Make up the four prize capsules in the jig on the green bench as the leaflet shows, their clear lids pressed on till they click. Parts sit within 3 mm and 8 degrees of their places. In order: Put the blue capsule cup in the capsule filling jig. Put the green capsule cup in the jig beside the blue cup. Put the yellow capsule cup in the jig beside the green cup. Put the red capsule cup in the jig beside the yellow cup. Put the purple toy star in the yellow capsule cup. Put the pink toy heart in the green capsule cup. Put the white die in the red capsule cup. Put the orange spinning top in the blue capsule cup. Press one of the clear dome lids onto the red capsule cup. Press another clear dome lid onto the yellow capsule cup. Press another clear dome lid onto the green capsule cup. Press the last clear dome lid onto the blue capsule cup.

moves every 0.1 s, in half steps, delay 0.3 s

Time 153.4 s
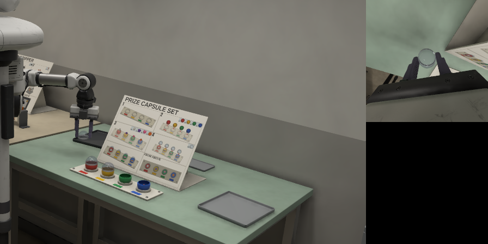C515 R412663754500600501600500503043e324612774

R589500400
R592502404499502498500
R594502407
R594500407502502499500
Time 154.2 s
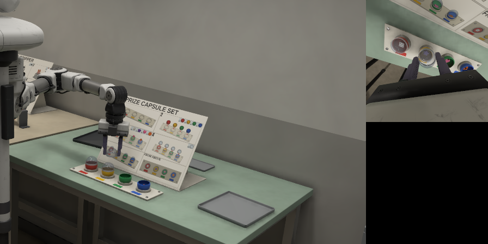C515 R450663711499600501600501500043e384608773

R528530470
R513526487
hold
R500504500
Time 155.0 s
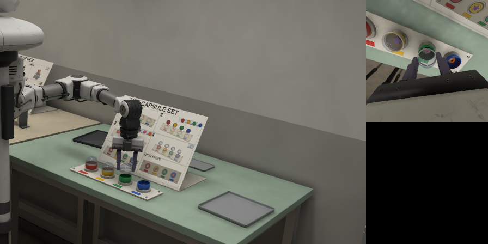C515 R461671699500600500600500499046e399612766

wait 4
R500514500
R500526500
R500524500
R500512500
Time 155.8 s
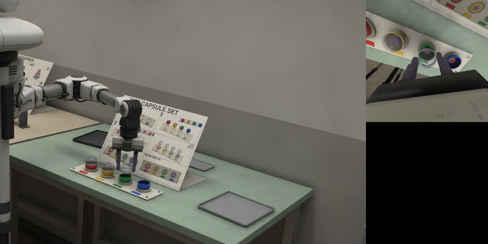C515 R461672699500600500600500499047e399612766

R500504500
hold
hold
hold
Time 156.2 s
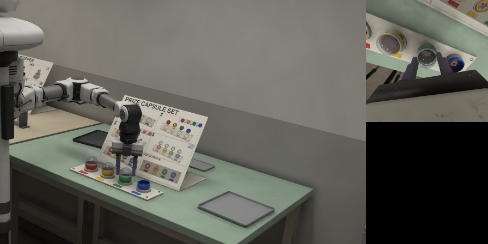C515 R461675699500600500600500499047e399614766

hold
R500502500
R500504500
hold
R498502501
hold
R500500500
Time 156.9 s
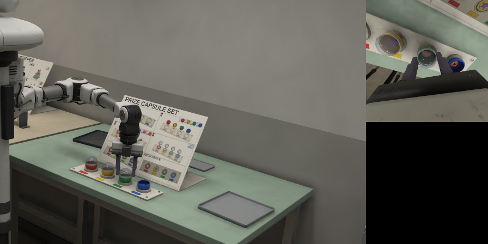C515 R461676699500600500600500499047e399614766

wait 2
R500502500
R500504500
R500506500
R500508500
R500512500
R500516500
R500518500
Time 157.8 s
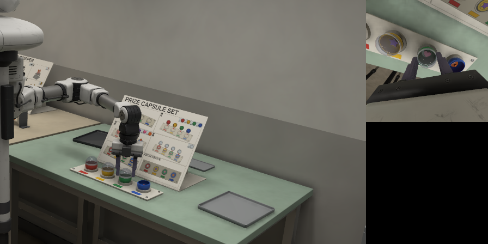C515 R461676699500600500600500499047e399614766

R500522500
hold
hold
hold
R500518500
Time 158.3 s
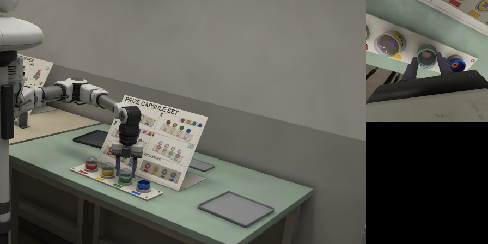C515 R461677699500600500600500499047e399615766

R500520500
hold
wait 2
R500510500
R500504500501500502513
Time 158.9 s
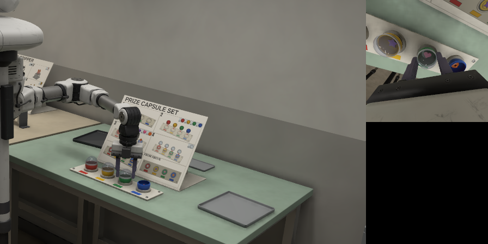C515 R461677699500600500600500499047e399615766

R500502500
R500502500500500500500
hold
hold
hold
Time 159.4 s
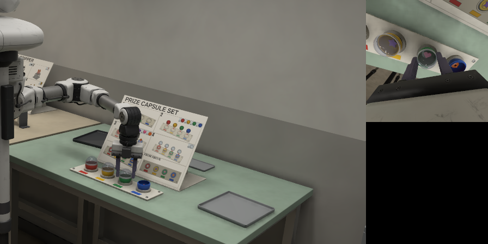C515 R461677699500600500600500499047e400614765

hold
hold
R498496501
R498480504
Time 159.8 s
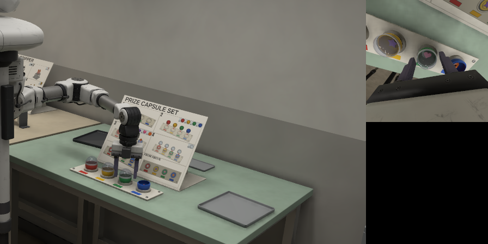C515 R461677699500600500600500499060e400615766

R493460508
R479446525500498500503
R461442544
R438456567500494500500
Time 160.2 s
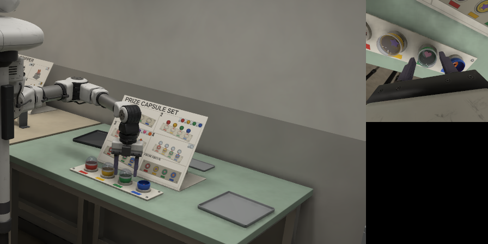C515 R460674699500600500600500499060e399614766

R420474582500492500500e387498544
R409488588498490501503
R406496590498490501500
R407500592501488502500
